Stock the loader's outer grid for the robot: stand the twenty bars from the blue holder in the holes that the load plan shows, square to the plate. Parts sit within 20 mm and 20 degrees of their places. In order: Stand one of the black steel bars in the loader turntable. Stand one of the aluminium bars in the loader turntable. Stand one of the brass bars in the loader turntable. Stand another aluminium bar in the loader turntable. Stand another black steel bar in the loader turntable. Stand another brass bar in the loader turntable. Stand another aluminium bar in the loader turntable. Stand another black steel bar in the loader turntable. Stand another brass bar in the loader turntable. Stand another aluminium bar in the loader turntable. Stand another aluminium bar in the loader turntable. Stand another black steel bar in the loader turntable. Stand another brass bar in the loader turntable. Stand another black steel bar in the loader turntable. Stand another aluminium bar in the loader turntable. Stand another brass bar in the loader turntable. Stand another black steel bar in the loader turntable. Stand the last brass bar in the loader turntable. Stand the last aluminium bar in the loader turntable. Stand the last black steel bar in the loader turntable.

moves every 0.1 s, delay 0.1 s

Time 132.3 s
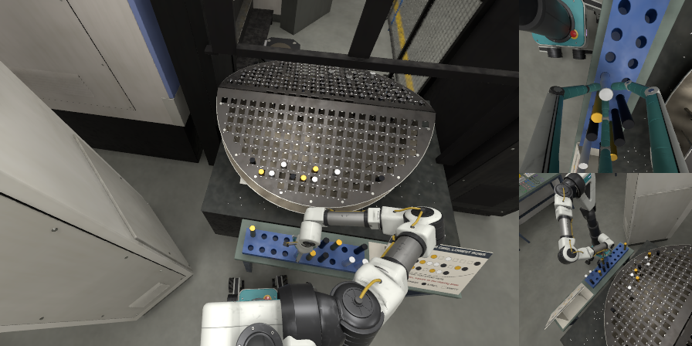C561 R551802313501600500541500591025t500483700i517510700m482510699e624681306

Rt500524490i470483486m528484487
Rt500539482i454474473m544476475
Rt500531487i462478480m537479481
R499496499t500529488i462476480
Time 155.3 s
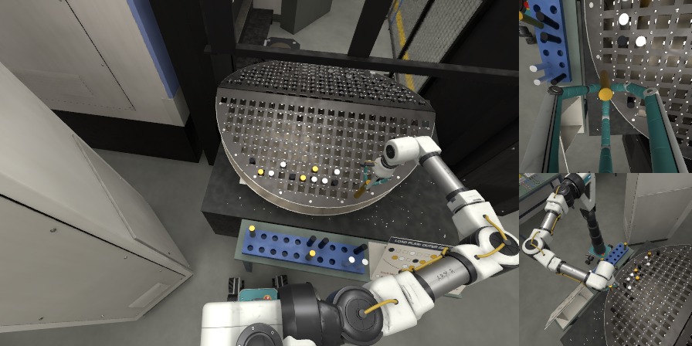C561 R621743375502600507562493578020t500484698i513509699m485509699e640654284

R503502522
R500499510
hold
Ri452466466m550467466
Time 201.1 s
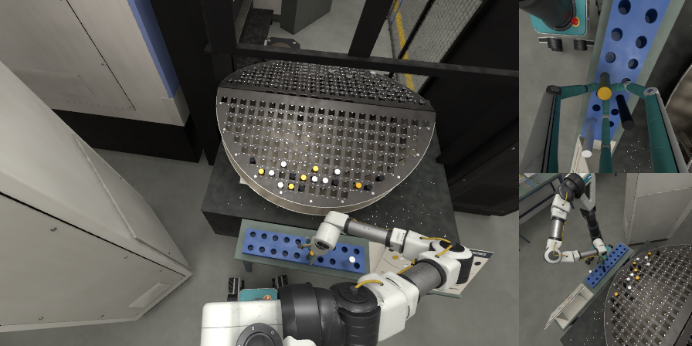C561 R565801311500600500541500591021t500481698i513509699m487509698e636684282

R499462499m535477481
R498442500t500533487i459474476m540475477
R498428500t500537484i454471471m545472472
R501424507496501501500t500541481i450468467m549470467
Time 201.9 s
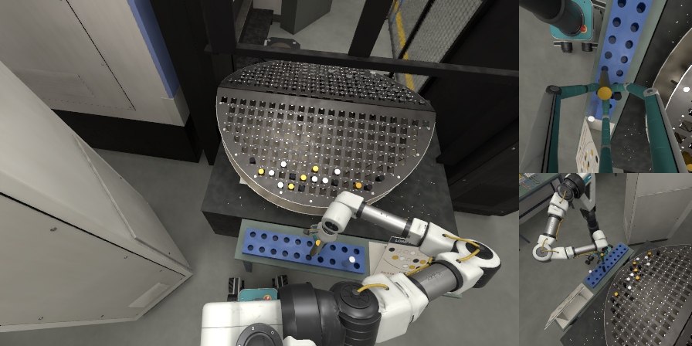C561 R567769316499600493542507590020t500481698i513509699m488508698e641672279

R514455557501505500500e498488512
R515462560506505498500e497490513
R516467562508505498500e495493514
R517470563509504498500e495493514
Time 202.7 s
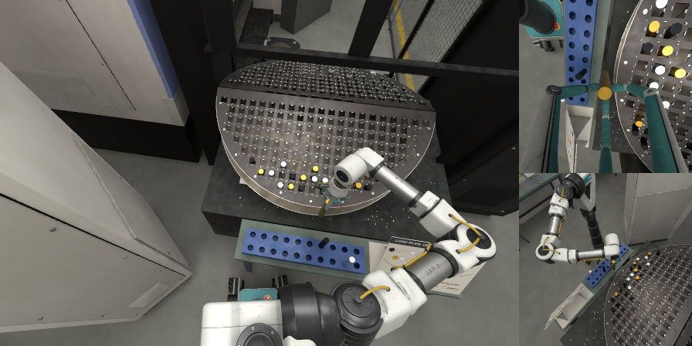C561 R577748356501600502551498586020t500481698i513509699m488508698e638667289

R513495562505504499500
R509501551i452467467
R506503539
R503502523
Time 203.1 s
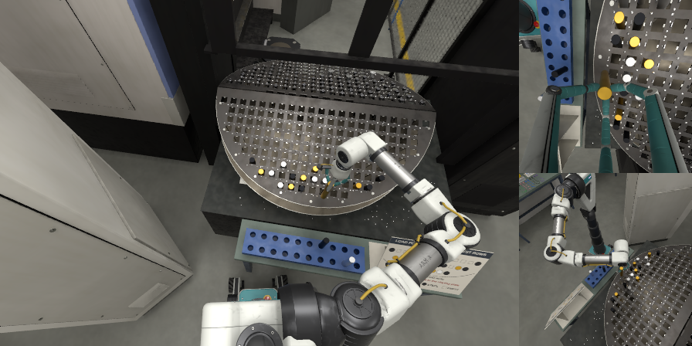C561 R582748375502600507554494584020t500481698i513509699m488508698e633669297

hold
hold
hold
hold
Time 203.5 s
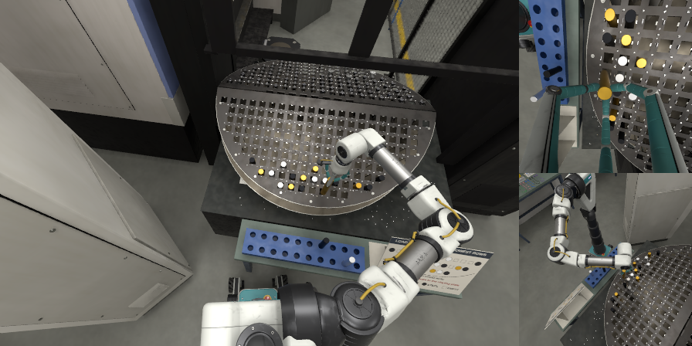C561 R582749379502600507554493584020t500481698i513509699m488508698e630670300

R499496499501500500500
hold
R499497499
R499500500i452466467m548469468
R500503501
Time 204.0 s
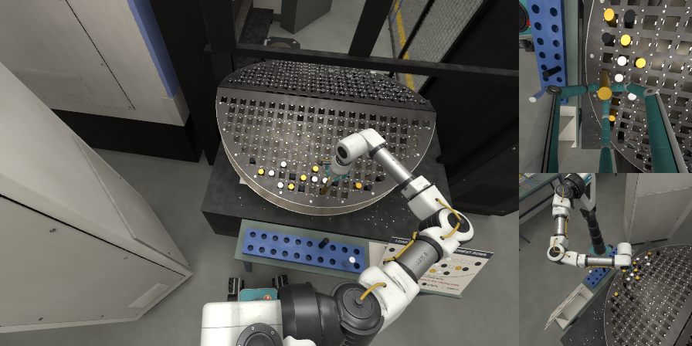C561 R582749380502600508554492584020t500481698i513509699m488508698e631670300

R500504502500500501500
R500503503
R499500505501500500500
R499502503504500499500
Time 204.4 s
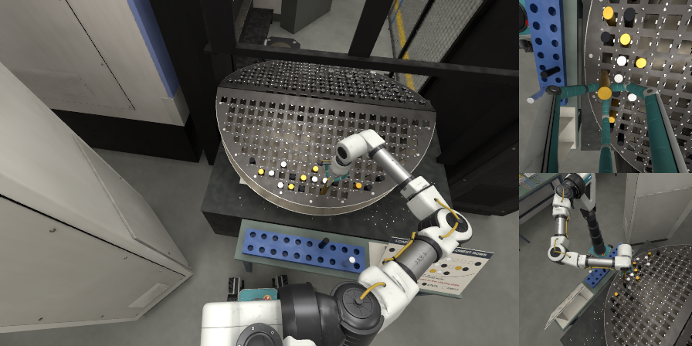C561 R583751381501600508554493584020t500481698i513509699m488508698e630671300

R498506497508500498500
R497517488513500498500
R497529483517500497500
R496542483519500497500t500540482i451466466
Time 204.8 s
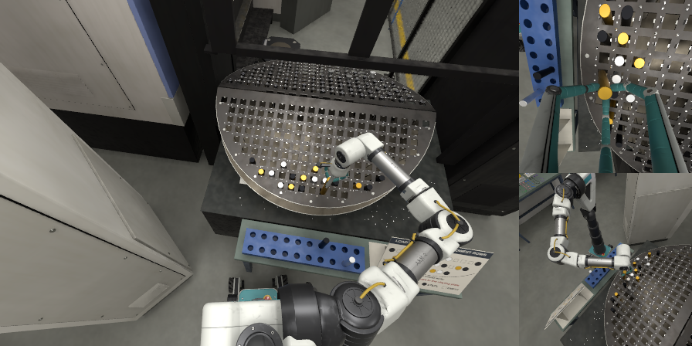C561 R583754381503599514554487583020t500481698i513509699m488508698e632671298

R496551487519500497500
R496552494516500498500
R497548501
R498539505
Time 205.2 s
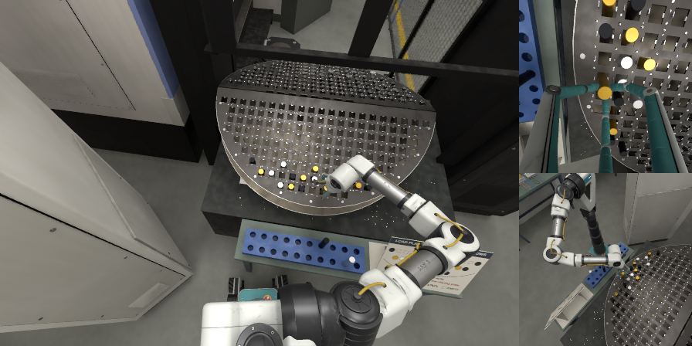C561 R583770379506594533554469579020t500480698i513508699m488508698e634675291

R499529505
R500517504
R499507501
hold
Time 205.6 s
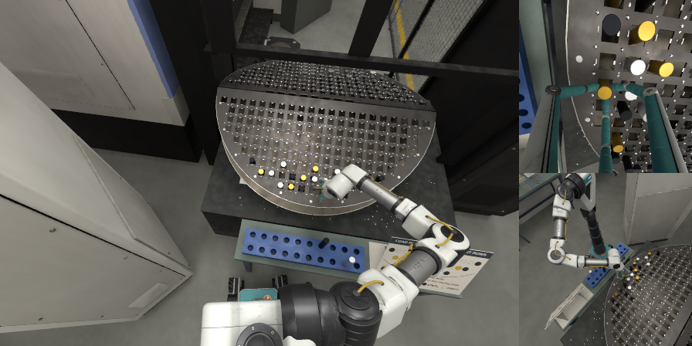C561 R582782381506593536554466577020t500480698i513508699m488508698e632680292

hold
hold
R499500499t500522493i473481487m526483488
Rt500499500i500500501m500500501
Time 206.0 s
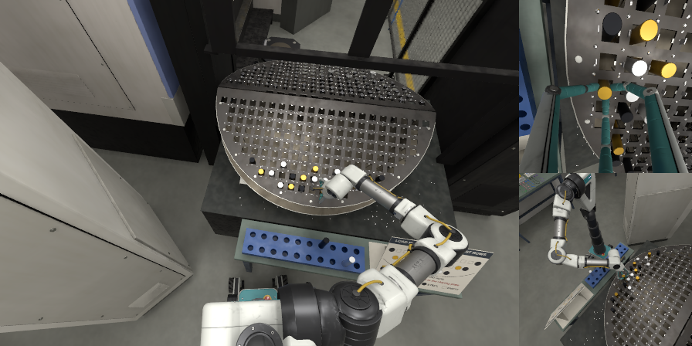C561 R583782381506593537554466577020t500480698i513508699m488508698e632681293

Ri501500500m499500500
R499497498t500499500i501501500m499501500
R499484493t500499500i501501499m499501499
R499469485499499500500t500498500i502501500
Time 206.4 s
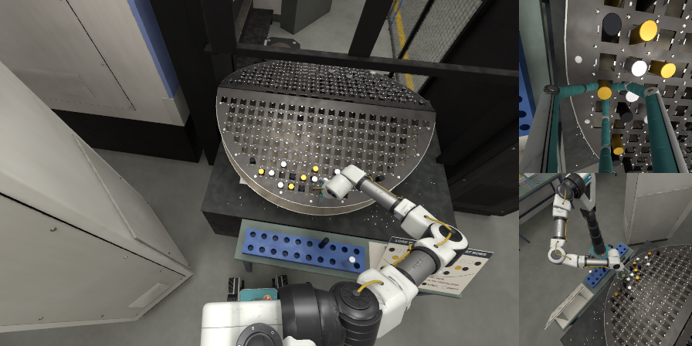C561 R583782382506593537554466577026t500478698i516510700m485509699e632681293

R504464469497499500500t500493501i508504500m491505500
R510470454494498500500t500493501i508504500
R517486442492497501500t500496501
R521499437490496501500t500501500
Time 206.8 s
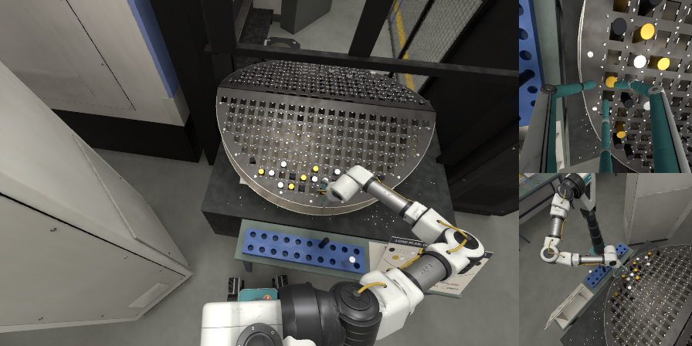C561 R585773372506594534552468579042t500471699i523514699m477514699e637675287

R523508434490496501500t500502500
R523512434490496501500
R524514434489496501500
R524515434489496501500
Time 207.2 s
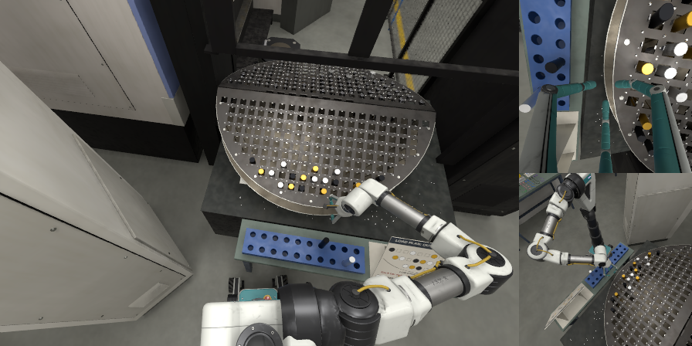C561 R592775351503597524549477584043t500472699i524514699m476514699e643668275

R524515435489496501500
R524515435490496501500
R524517435490496501500
R523518435490496501500
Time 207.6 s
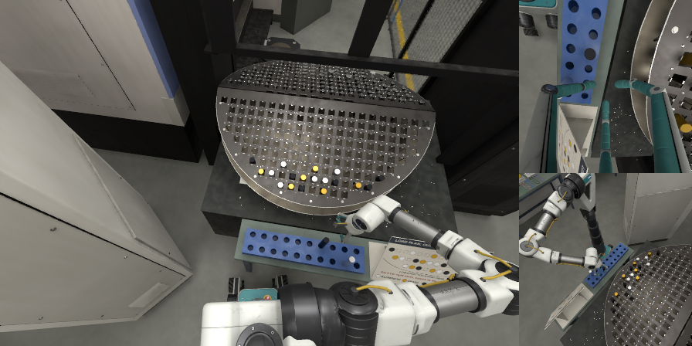C561 R600781330501599513546488588043t500472699i524514699m476514699e646661264

R522522438490496501500
R520524443491497500500
R516524454493498500500
R511520466
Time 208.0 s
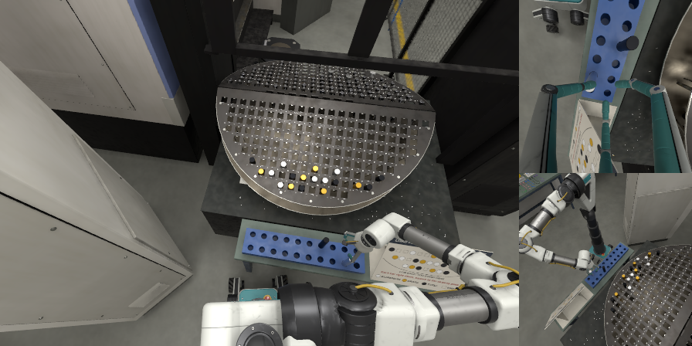C561 R607788311500600503542497591043t500472699i524514699m476514699e647656257

R505513479
hold
hold
hold
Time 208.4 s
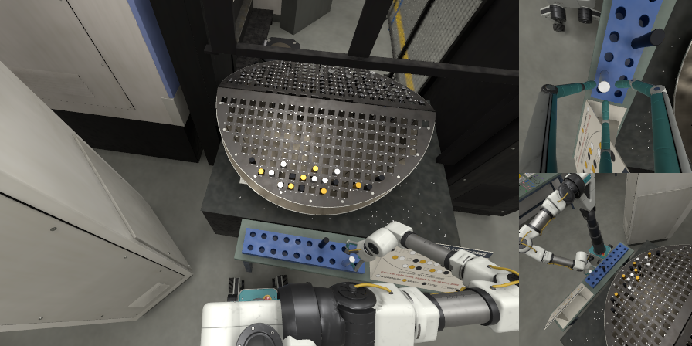C561 R609793304500600501541499591043t500472699i524514699m476514699e647655256

hold
R499509499t500502500i498499500m501499500
R499518499t500504500i496498500m503498500
R499524499
R499522499t500504500i496498500m503498500
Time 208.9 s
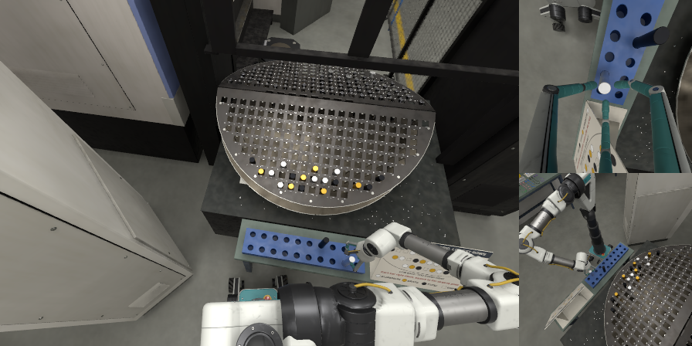C561 R609796304500600500541500591037t500475699i522513699m478513699e647656257

R499515499t500504500i496497500m503498500
Rm503498500
Rt500504500i496498500m503498500
Rt500504500i496498500m503498500
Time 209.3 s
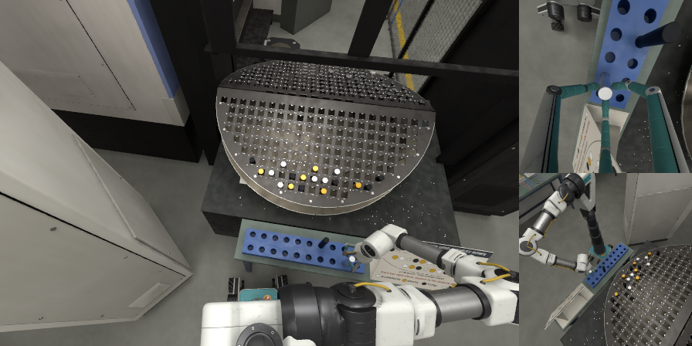C561 R609801304500600500542500591028t500479699i517510699m482511699e647660260

Rt500499500i496498500m503498500
Ri501500500m503498500
Rt500509497i490494496m510495497
Rt500527490i469482485m530483486
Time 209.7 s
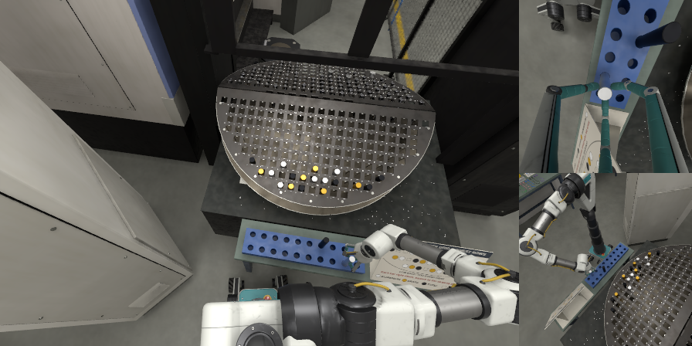C561 R609801304500600500541500591026t500479699i517509700m484509699e647661260

R499496499t500533487i460477479m537479480
R499480499t500530488m537478480
R499460500t500530487i459475477m539477478
R499441500t500534485i455472473m544475474
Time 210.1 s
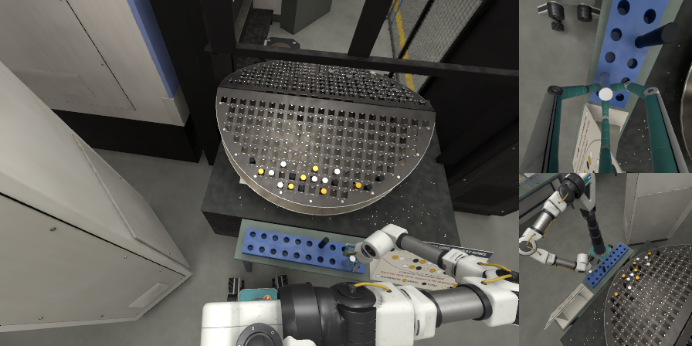C561 R609799304500600500541500591021t500483698i514510699m485508699e646660259

R498430500t500538483i451470469m549472470e502461466
R496426508500501501500t500540481i449468466m551471467e499465469
R493427517500502501500e498475475
R489435531500503501500t500539482e499489489
